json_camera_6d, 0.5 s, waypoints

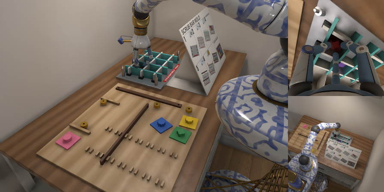R -19 -157 1004, -3 82 57, 46 -50 74, 29, tips 0 -23 146, 19 11 146, -20 10 146. Base. Camera 522, -2 -81 -59
{"arm": {"position": [-0.019, -0.157, 1.004], "rotation": [-0.890, -0.282, 0.359, 0.455, -0.502, 0.735], "gripper": 0.029, "thumb": [0.000, -0.023, 0.146], "index": [0.019, 0.011, 0.146], "middle": [-0.020, 0.010, 0.146]}, "base": [0.000, 0.000, 0.000]}

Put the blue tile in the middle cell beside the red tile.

{"arm": {"position": [-0.010, -0.172, 0.956], "rotation": [-0.929, -0.231, 0.287, 0.368, -0.523, 0.769], "gripper": 0.036, "thumb": [0.000, -0.027, 0.146], "index": [0.023, 0.013, 0.146], "middle": [-0.023, 0.012, 0.146]}, "base": [0.000, 0.000, -0.001]}
